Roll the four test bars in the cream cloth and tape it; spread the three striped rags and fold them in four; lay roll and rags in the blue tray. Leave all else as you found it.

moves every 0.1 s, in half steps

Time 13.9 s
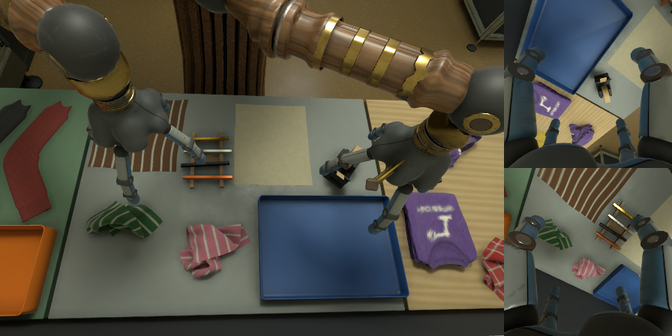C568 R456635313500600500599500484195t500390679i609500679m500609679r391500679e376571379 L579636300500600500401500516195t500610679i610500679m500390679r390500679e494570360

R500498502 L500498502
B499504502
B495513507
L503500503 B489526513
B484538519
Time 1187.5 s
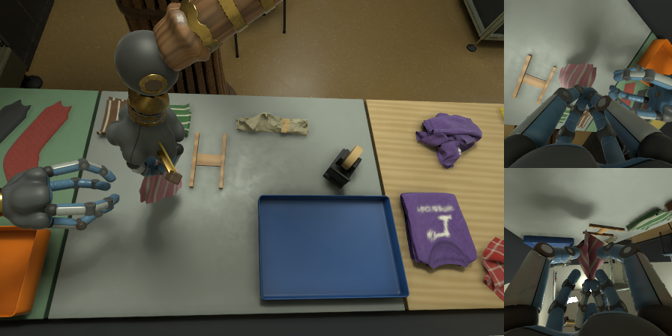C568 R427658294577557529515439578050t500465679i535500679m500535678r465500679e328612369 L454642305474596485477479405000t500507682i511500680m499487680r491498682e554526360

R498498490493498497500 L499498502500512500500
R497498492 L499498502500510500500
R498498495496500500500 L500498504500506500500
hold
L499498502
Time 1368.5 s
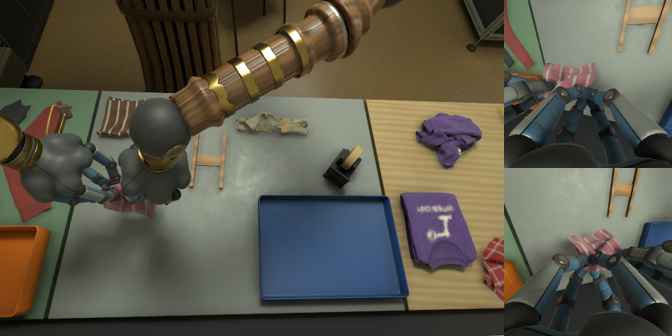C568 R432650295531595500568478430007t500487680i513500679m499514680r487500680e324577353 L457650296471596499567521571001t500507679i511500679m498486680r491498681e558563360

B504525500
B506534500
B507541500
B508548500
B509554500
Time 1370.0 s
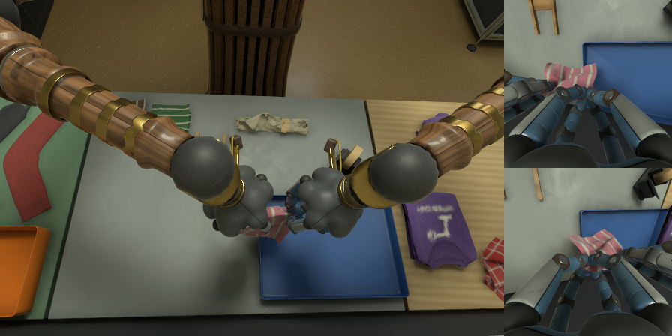C568 R516650282530595500568478430007t500487680i513500679m499514680r487500680e407577340 L541651282471596500567521571001t500507679i511500679m498486680r491498681e641563346

B506532500
B504523500
B502514500
hold
hold
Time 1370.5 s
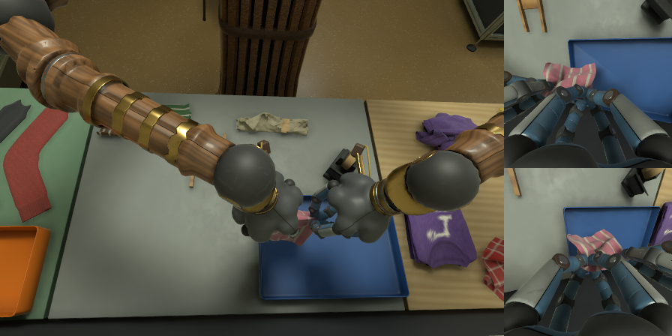C568 R526650280530595500568478430007t500487680i513500679m499514680r487500680e418577338 L552651280471596500567521571001t500507679i511500679m498486680r491498681e652563345

hold
hold
hold
hold
hold
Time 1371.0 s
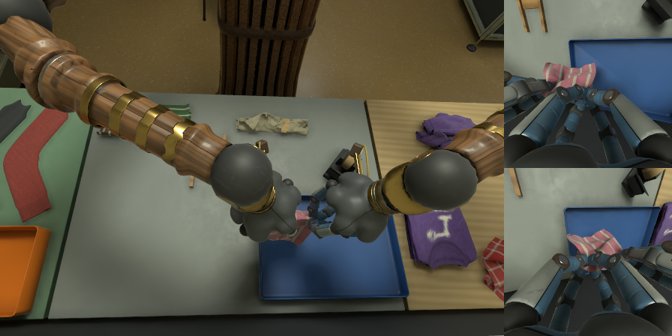C568 R526650280530595500568478430007t500487680i513500679m499514679r487500680e418577338 L551651280471596500567521571001t500507679i511500679m498486680r491498681e652563345

hold
hold
hold
hold
hold
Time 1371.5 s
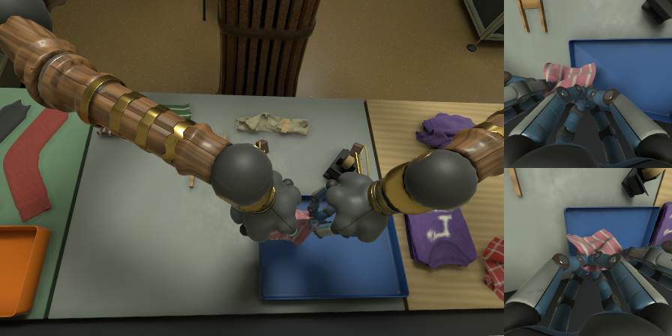C568 R526650280530595500568478430007t500487680i513500679m499514679r487500680e418577338 L551651280471596500567521571001t500507679i511500679m498486680r491498681e652563345

hold
hold
hold
hold
hold
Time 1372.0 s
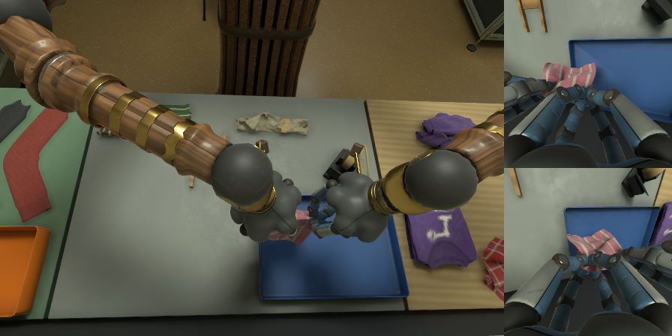C568 R526650280530595500568478430007t500487680i513500679m499514679r487500680e418577338 L551651280471596500567521571001t500507679i511500679m498486680r491498681e652563345

R498498504
R492498508500506500500 L491498501500506500500
R485498511500514500500 L483498499500514500500
R476500516500520500500 L474498500500520500500
R471500518500522500500 L466498499500522500500
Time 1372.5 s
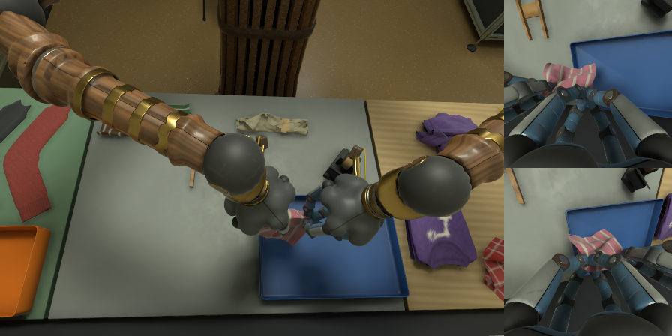C568 R522650282530595496559478422007t500487680i512499679m499514679r487500680e414577341 L547651280471596503575521563001t500507679i511500679m498486680r491498681e649564343

R467498521501526498500 L463498495500526500500
R467498521501528498500e467502521 L461498495498530499500
R466500520500530500500 L459498494498530499500
R466500520502530501500 L459498494500530500500e444504473
R468500519502530501500 L459498494500530500500e444502474
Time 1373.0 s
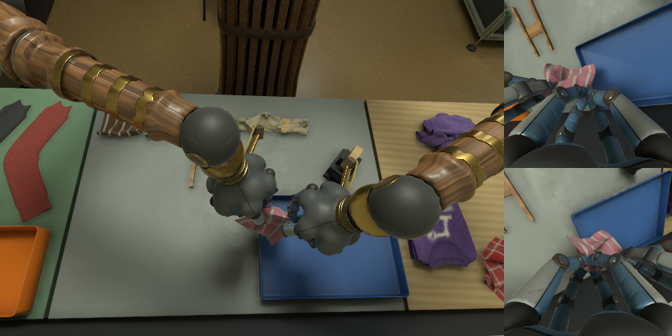C568 R513651287529595489536479409007t500487680i512499679m499514679r487500680e404578347 L536651278473596511589521540001t500507679i511500679m498486680r491498681e637566336

R472500516500528500500 L459498494498528499500e440502473
R474500515500530500500 L459500494498528499500
R474502515500530500500 L459502494498530499500
R475506513498532499500 L460504492498532499500
R475510513498532499500 L458508491499532497500
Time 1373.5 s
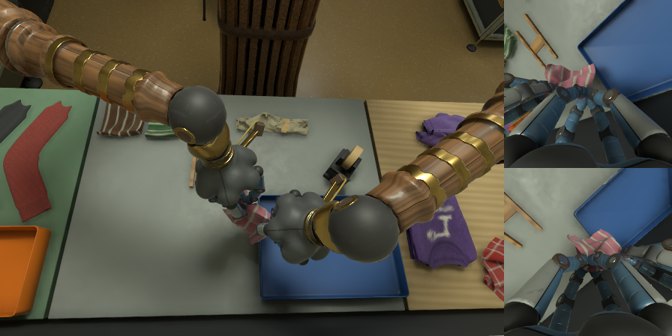C568 R505652290525595480508478403007t500487680i512499679m500514679r487500680e397581354 L525652275478596518597520512001t500507679i511500679m498487680r491498681e622567330

R477510514498532499500e486516518 L456510491497532497500
R478510512498532499500e489516517 L456512491496530498500
R480514511500530500500e494520515 L461512490496530498500
R485514511500530500500e497522512 L463512491496530498500
R491514507498530499500i467501475e501522507 L466512493498530499500
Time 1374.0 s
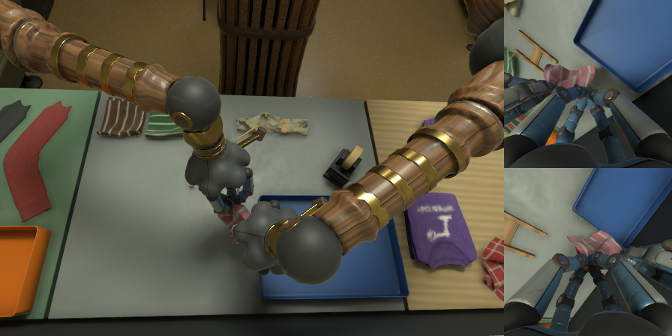C568 R499656292519594473479477405007t500487680i512499679m500514679r487500680e394586359 L514655272485596522597519483001t500507679i511500679m498487680r491498681e603568327

R496512505498530499500e507524503 L471512492498530499500
R500512504498528499500e513524501 L473510493496528498500
R503512503500526500500e514522497 L476512494496524498500
R504512502500526500500e518522494 L478514495498524499500
R504514502500526500500e517524496 L478514495498526499500
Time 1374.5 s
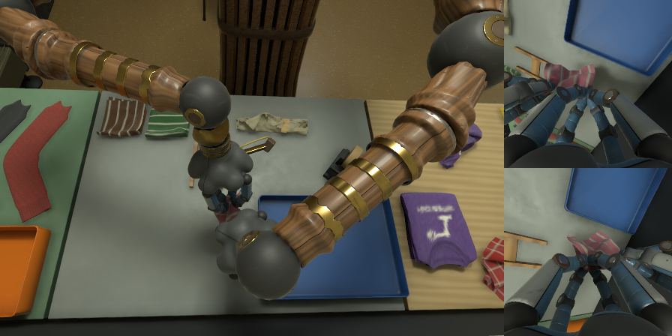C568 R499660292512594469455477414007t500487680i512499679m500514679r487500680e396592360 L507659270492597524589518459001t500507679i511500679m498487680r491498681e587570326

R504514502497526501500e519522495 L478514495498526499500
R504514502497526501500e519522495 L480514496498526499500
R504514502500526500500e519522495 L482514497497524501500
R504514502500524500500e519522495 L484512498497524501500
R504512500497520501500e517520496 L486510496498520499500
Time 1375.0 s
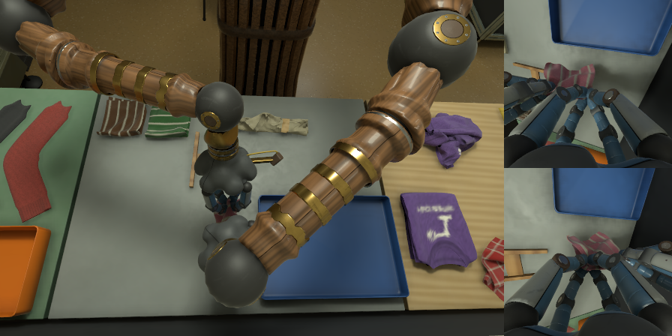C568 R499664292505594466436477427007t500487680i512499679m500514679r488501680e401598359 L501663268497597525577518439001t500507679i511500679m498487680r491498681e572572327

R504510502497518501500e517518496 L488510497498518499500
R502508501500514500500e512512496 L493508501498514499500
R502506501500510500500 L497504503498510499500
hold
hold
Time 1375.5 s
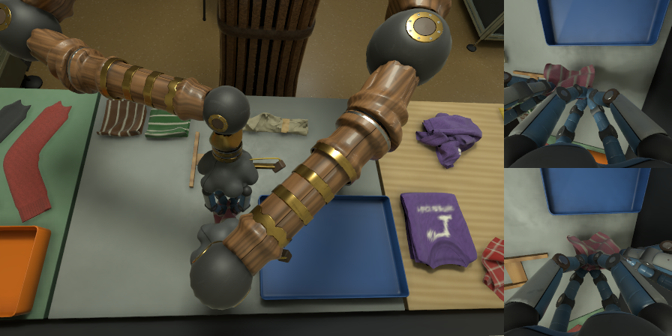C568 R499666291501594465429476433007t500487680i512499679m500514679r488501680e403601358 L499665267500597524571517432001t500507679i511500679m498487680r491498681e565573329

L503498503
hold
hold
hold
R504498502500502500500
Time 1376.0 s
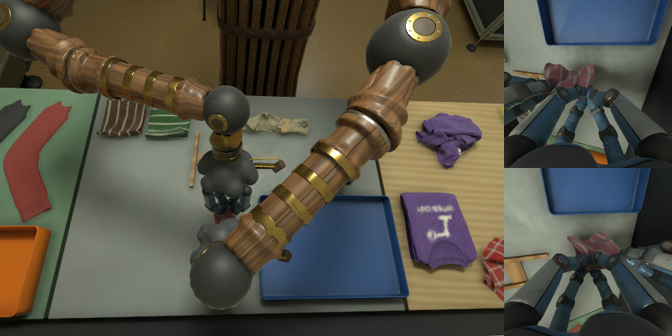C568 R499666291501594465429476433007t500487680i512499679m500514679r488501680e403601359 L499665267500597524571517432001t500507679i511500679m498487680r491498681e565573329

L505498504
L508498506
R501498503 L508498506
hold
hold
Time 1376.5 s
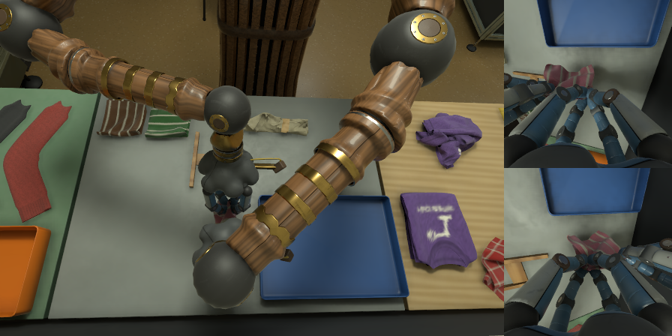C568 R499666291501594465429476434007t500487680i512499679m500514679r488501680e403601358 L500665267500597524571517432001t500507679i511500679m498487680r491498681e566573329

hold
hold
hold
hold
hold
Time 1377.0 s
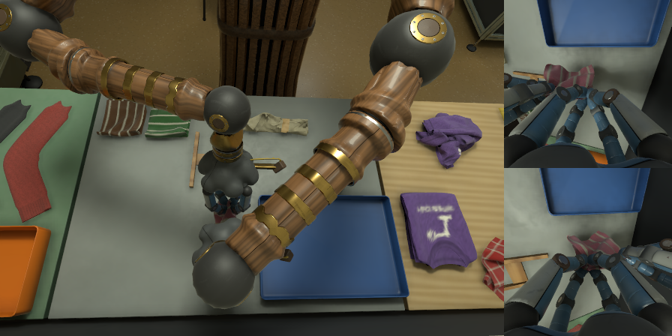C568 R499666291501594465429476434007t500487680i512499679m500514679r488501680e403601358 L500666267500597524571517432001t500507679i511500679m498487680r491498681e566573329

hold
hold
hold
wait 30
R508500501500500504500 L509500504500502504500
R513504501501500509500 L516504504500502511500
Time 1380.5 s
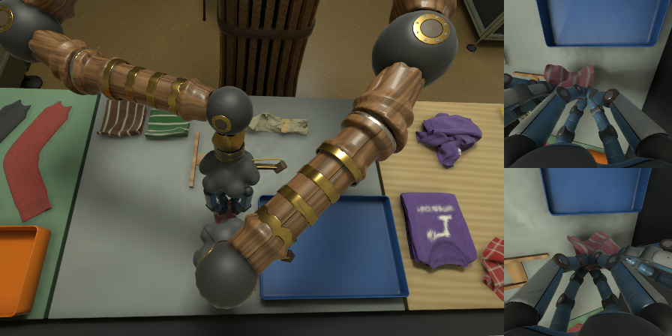C568 R499666291499594466429475434007t500487680i512499679m500514679r488501680e404601358 L501666267498597524570518431001t500507679i511500679m498487680r491498681e567573329

R520508500500500515500 L523508503500500515500
R526510500501500518500 L526510500501500518500
R530512502500500520500 L529512499502500520500
R530512502500500522500e565486453 L530512502502500522500
R530512502501500524500 L530512502501500524500
